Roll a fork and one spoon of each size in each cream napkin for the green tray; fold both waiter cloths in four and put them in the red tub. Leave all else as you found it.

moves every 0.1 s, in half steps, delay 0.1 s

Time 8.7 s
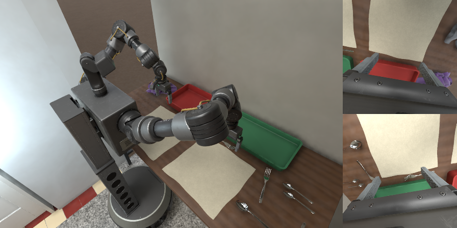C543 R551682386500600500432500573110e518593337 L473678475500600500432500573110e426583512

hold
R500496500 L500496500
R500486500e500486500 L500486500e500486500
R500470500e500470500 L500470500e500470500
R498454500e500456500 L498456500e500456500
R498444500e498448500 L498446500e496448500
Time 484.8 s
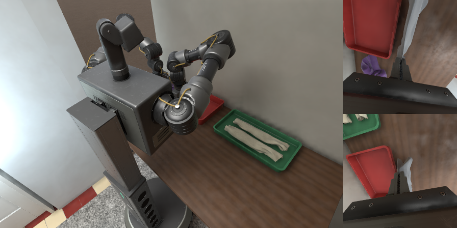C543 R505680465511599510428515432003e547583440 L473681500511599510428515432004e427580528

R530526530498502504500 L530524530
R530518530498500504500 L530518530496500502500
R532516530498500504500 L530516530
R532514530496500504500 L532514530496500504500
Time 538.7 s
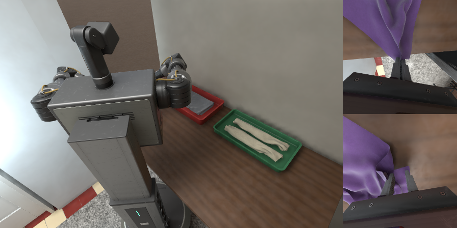C543 R445730489499600500575501433028e497626488 L392719454501599483547485413002e338625476

hold
R500500500
hold
hold
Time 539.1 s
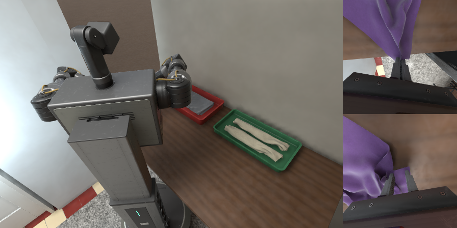C543 R445731489499600500575501433028e496627487 L392719454501599483547485413002e338625476

hold
hold
hold
hold
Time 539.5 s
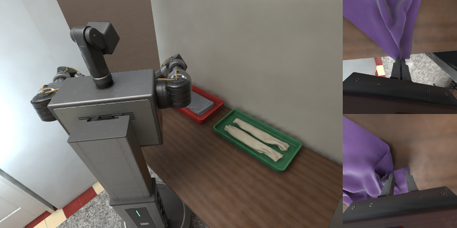C543 R445731489499600500575501433028e496627487 L392719454501599483547485413002e338625476

hold
R500502500
hold
R500504500
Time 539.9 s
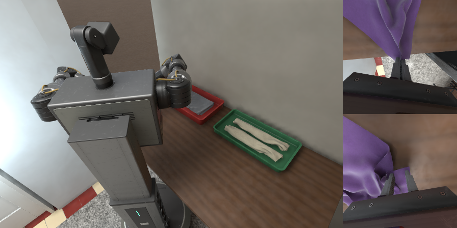C543 R445731489499600500575501433028e496627487 L392719454501599483547485413002e338625476

R500504500
hold
R502504500
hold
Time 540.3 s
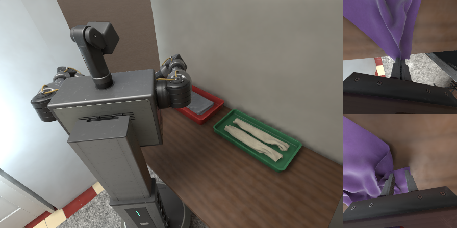C543 R445731489499600500575501433028e496627487 L392719454501599483547485413002e338625476

R500506500
hold
hold
R502504500
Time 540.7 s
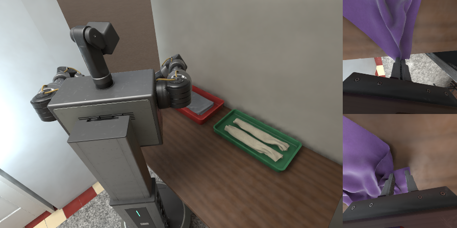C543 R445731489499600500575501433028e497627487 L392719454501599483547485413002e338625476

hold
hold
R500506500
hold
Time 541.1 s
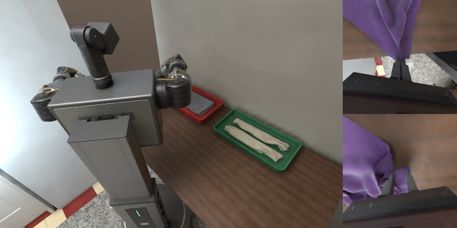C543 R445731489499600500575501433028e497627487 L392719454501599483547485413002e338625476

hold
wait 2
R502504500
R502504500502500500500
hold
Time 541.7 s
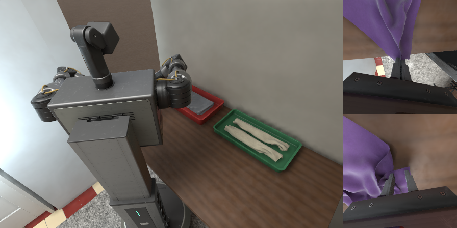C543 R445731489499600500575501433028e497627487 L392719454501599483547485413002e338625476

R502506500502500500500
R502506500502500500500
hold
R502504500502502500500
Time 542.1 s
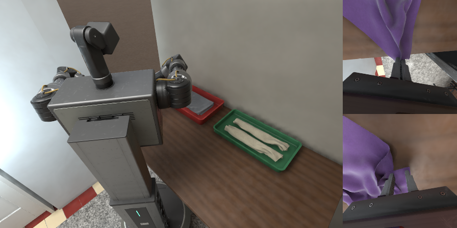C543 R445731489498600502575503434028e497627487 L392719454501599483547485413002e338625476

hold
R500506500500500500500
hold
hold
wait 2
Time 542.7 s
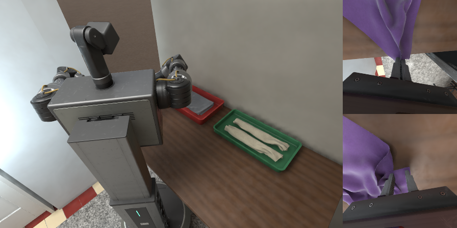C543 R445731489498600503574503433028e497628487 L392719454501599483547485413002e338625476

R502504500
hold
hold
R500506500500500500495
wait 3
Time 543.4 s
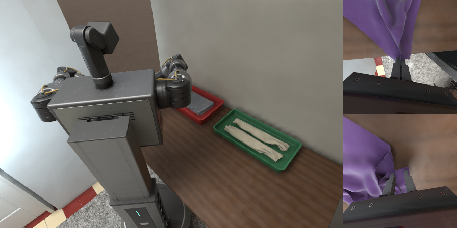C543 R445731489498600503574504433023e497628487 L392719454501599483547485413002e338625476

R502506498500500500497
hold
hold
hold
R502506498500500500497
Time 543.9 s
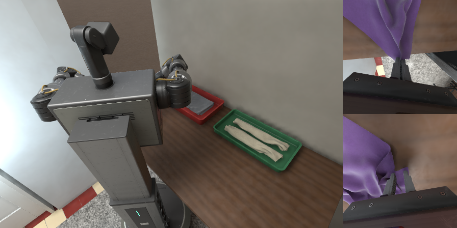C543 R445731489497600503574504433021e498628487 L392719454501599483547485413002e338625476

hold
hold
hold
R500506500498500498496
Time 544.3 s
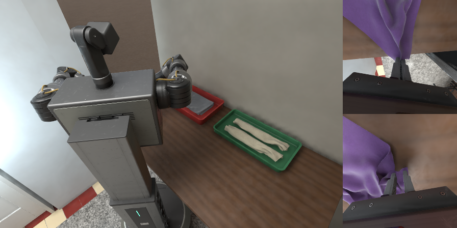C543 R445731489497600503574504433018e498628487 L392719454501599483547485413002e338625476

hold
hold
hold
R502506498500498500497
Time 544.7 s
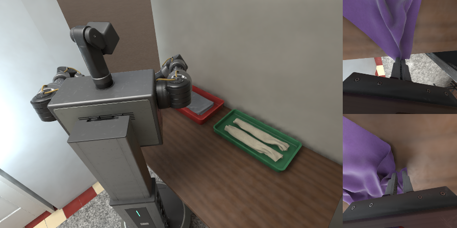C543 R445731489498600503574503433014e497628487 L392719454501599483547485413002e338625476

hold
hold
hold
R502506498500500498497
hold
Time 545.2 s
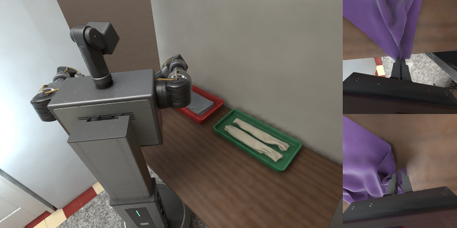C543 R445731489497600503574504433012e498628487 L392719454501599483547485413002e338625476

hold
hold
R502506498498500500497
hold
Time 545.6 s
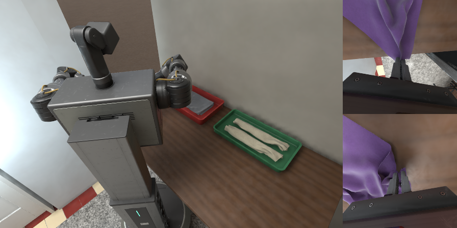C543 R445731489498600503574504433008e497628487 L392719454501599483547485413002e338625476

hold
hold
hold
R502506498500500498500
hold
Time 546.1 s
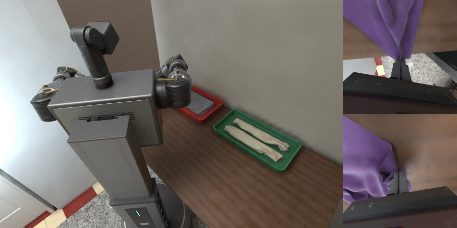C543 R445731489497600503574504433001e498628487 L392719454501599483547485413002e338625476

hold
hold
hold
hold
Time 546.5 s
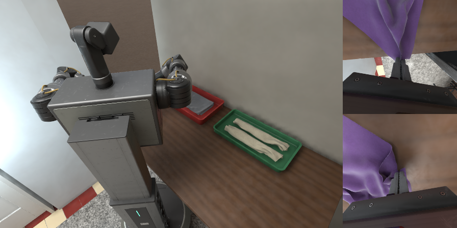C543 R445731489497600503574504433001e497628487 L392719454501599483547485413002e338625476

hold
hold
hold
hold
